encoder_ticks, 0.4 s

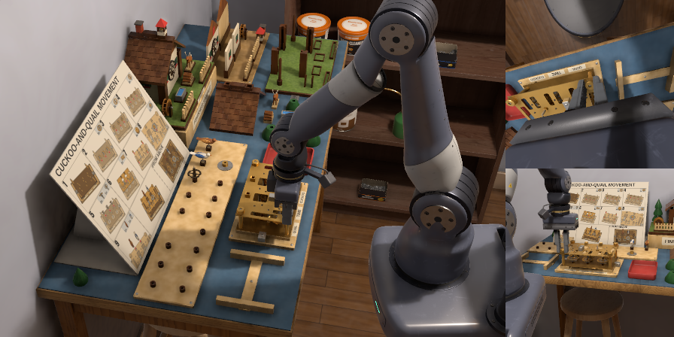R joints 25 25 116 -1 39 167, 343 -131 82, -1 0 -100, 20 98 0, 16. Torso joints 532. Camera 462 955 1160, -3 -76 -65, -100 3 0
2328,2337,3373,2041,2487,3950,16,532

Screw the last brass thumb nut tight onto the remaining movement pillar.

2326,2338,3374,2040,2485,3590,31,532
